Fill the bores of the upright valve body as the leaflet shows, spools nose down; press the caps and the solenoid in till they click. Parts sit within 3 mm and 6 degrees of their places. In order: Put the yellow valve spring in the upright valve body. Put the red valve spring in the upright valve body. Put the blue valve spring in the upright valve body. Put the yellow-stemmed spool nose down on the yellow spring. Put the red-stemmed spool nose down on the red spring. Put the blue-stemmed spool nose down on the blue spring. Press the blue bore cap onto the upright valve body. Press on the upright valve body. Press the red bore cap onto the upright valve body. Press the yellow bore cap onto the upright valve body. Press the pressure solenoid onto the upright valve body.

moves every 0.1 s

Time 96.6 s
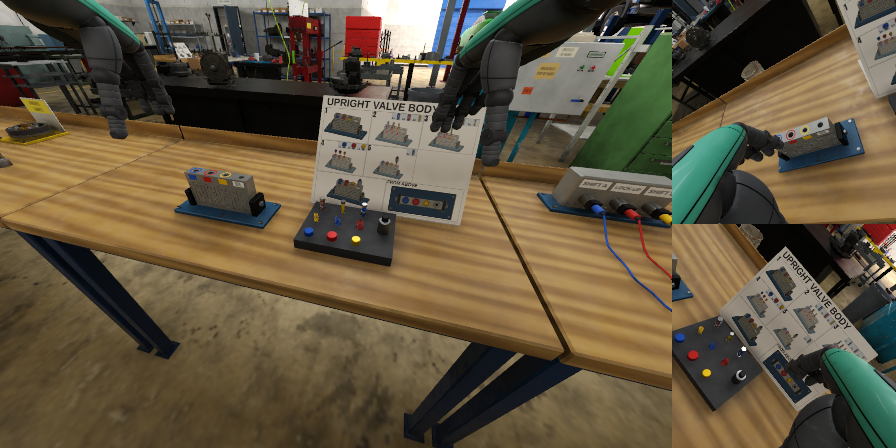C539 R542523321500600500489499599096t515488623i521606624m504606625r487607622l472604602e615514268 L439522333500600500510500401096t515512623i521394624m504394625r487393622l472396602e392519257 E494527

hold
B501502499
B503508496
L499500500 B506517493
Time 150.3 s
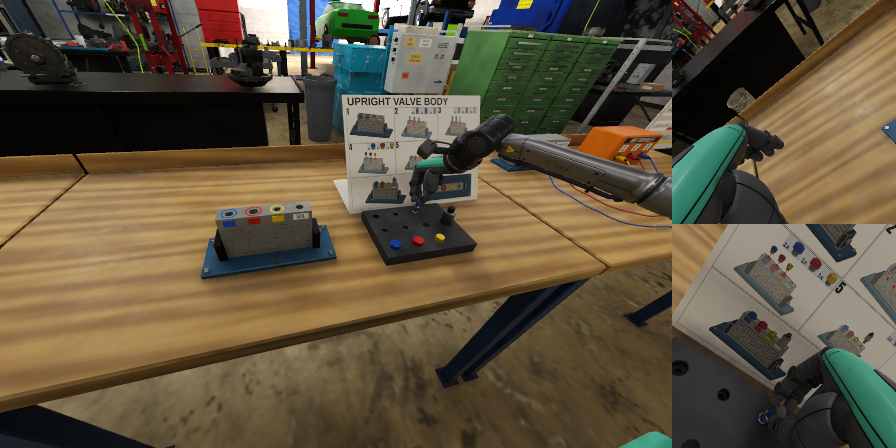C540 R559579373499600500477500597005t515536624i524556625m506556625r490540561l479539555e615533280 L406521301500600500525500403096t515512623i521394624m504394625r487393622l472396602e380525217 E485528

R495474498
R489465496r500501497l500500498
R477462491
R465465487
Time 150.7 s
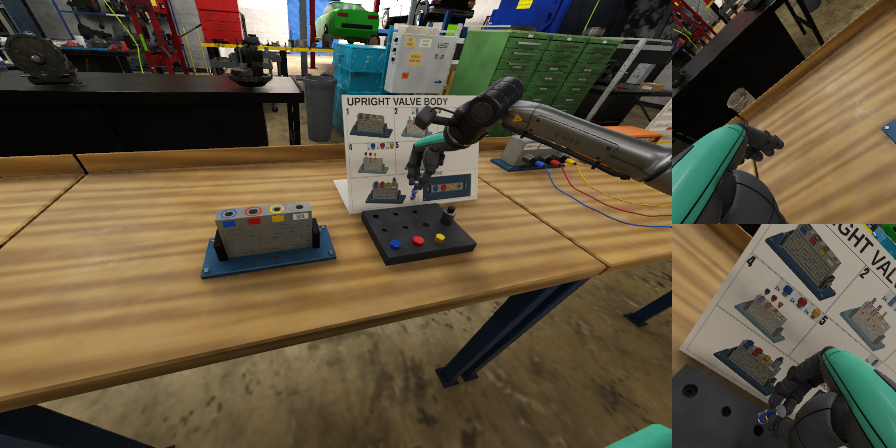C540 R552565370500600500477500597005t515536624i524556625m506557625r490541558l479539553e614530282 L406521301500600500525500403096t515512623i521394624m504394625r487393622l472396602e379525218 E485528

R457471484t501510497m500494497r500501498l500501499
R453476483t501512496i498494498
R452481483t501513496i498493498m500493497l500501499e481486516
R451484483t501514496r499501499l500501499
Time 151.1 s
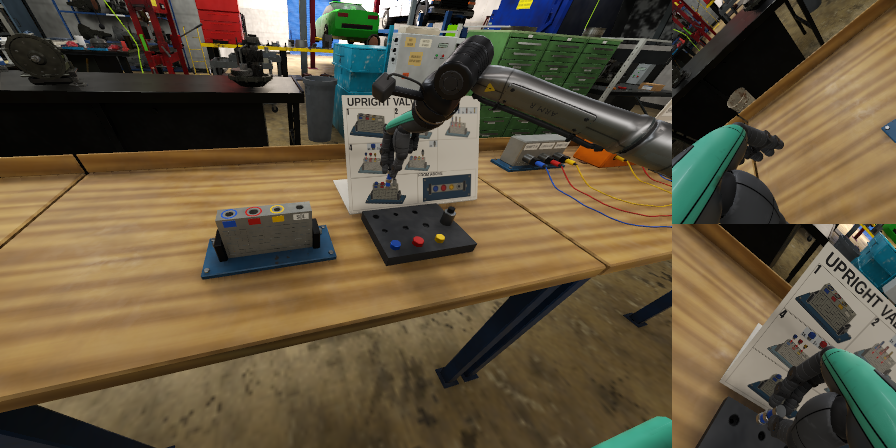C540 R532555363500600500477500597005t515536624i524556626m506556625r490542557l479540552e607526288 L406521301500600500525500403096t515512623i521394624m504394625r487393622l472396602e380525218 E485528

R451486482500499500500
R450488481t501511496i499494497r500501499l500501499
R450490481t501512495i499493497
R450491482t501509497i499495498m499494497
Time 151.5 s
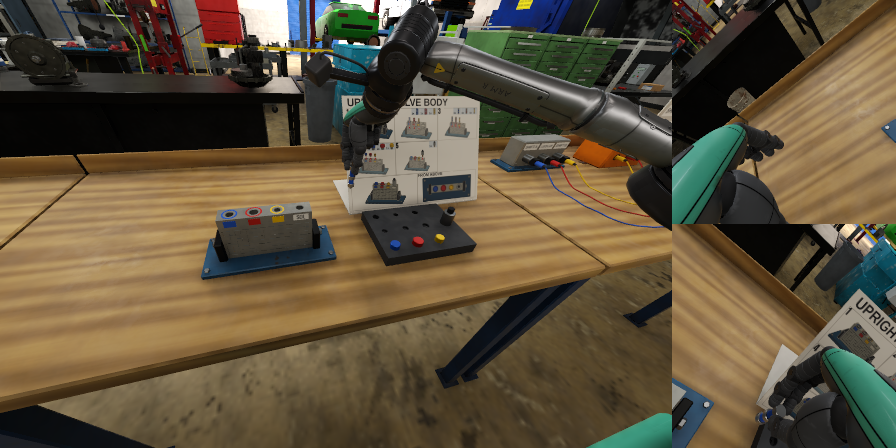C540 R511551355500600500476500597005t515536624i524556625m506557625r490543556l478541551e595521296 L406522301500600500525500403096t515512623i521394624m504394625r487393622l472396602e380525217 E485528

R449492482t501511497e465486515
R449493481t501509497
R449495481
R449496481
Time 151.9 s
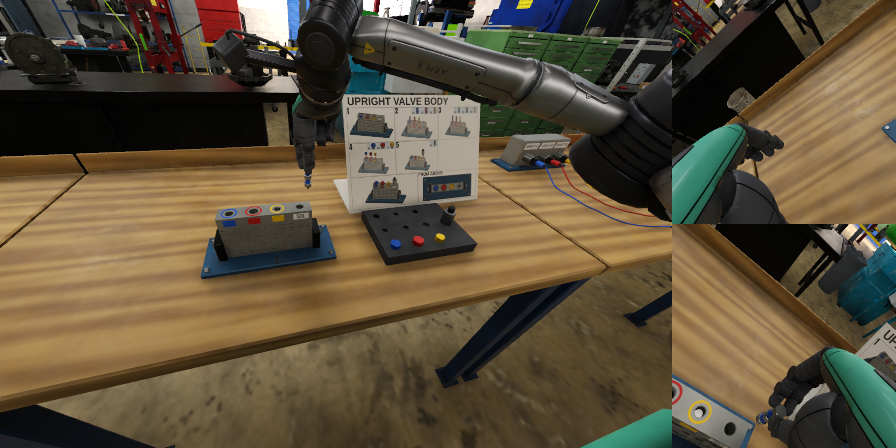C540 R491548348500600500476500597005t515536624i524556625m506556625r490543556l478542551e579515302 L406521301500600500525500403096t515512623i521394624m504394625r487393622l472396602e380525218 E485528

R449499481500499500500
R450500481
R451502482
R454504483501500500500
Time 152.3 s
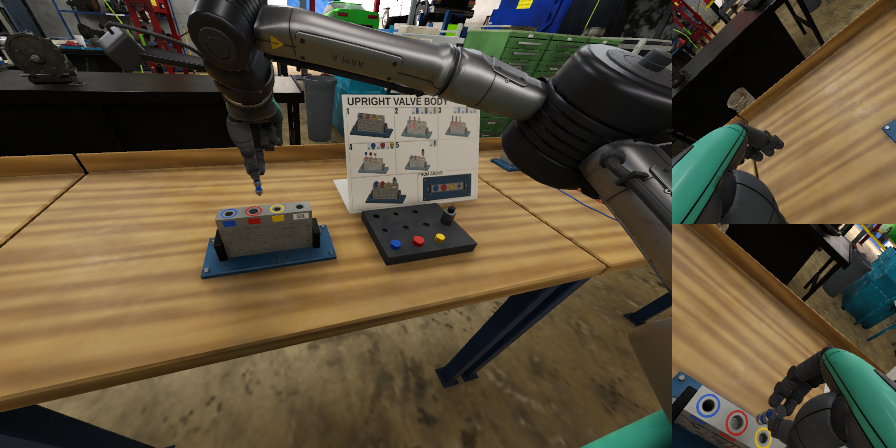C540 R467549339500600499475501597005t515536624i524556625m506556625r490543556l478542551e560513304 L406521301500600500525500403096t515512623i521394624m504394625r487393622l472396602e380525218 E485528

R461507485
R470509488
R482512493
R492512497
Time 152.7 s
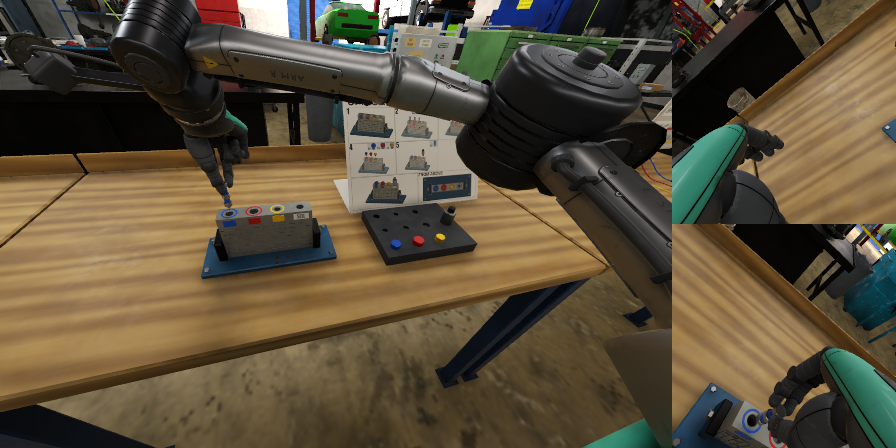C540 R456553334500600500475500597005t515536624i524556625m506556625r490543556l478542551e548513304 L406521301500600500525500403096t515512623i521394624m504394625r487393622l472396602e380525218 E485528

R498507499
hold
hold
hold
R500503500
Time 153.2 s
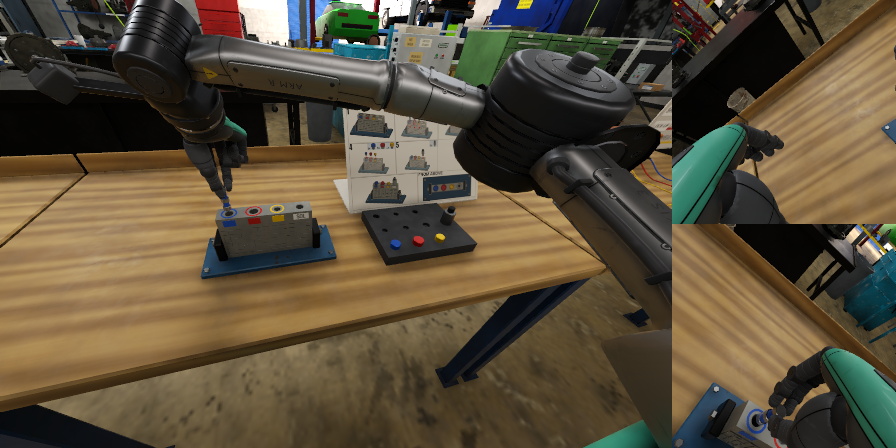C540 R456555334500600500475500597005t515536624i524556625m506556625r490543556l478542551e548514304 L406521301500600500525500403096t515512623i521394624m504394625r487393622l472396602e380525218 E485528

R500506500
R500506500t500509498
R501506499
R501507499
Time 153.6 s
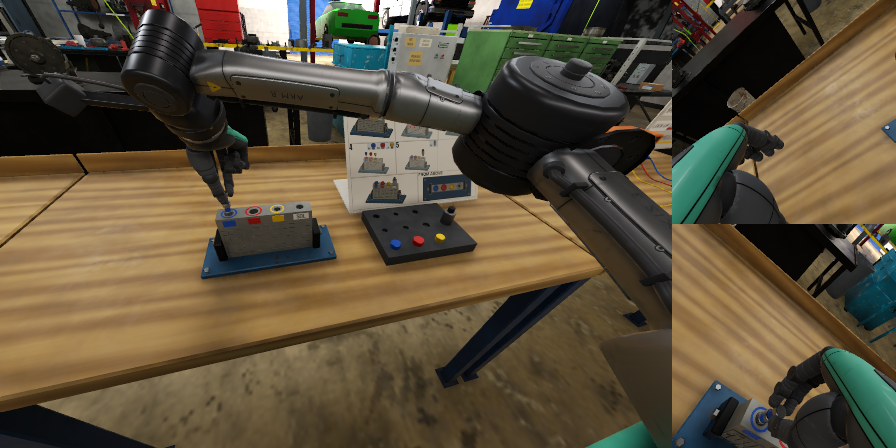C540 R456558334500600500475500597005t515536624i524556625m506556625r490543556l478542551e548515304 L406521301500600500525500403096t515512623i521394624m504394625r487393622l472396602e380525218 E485528

R501508499
R500511500
R500514500
R500513500
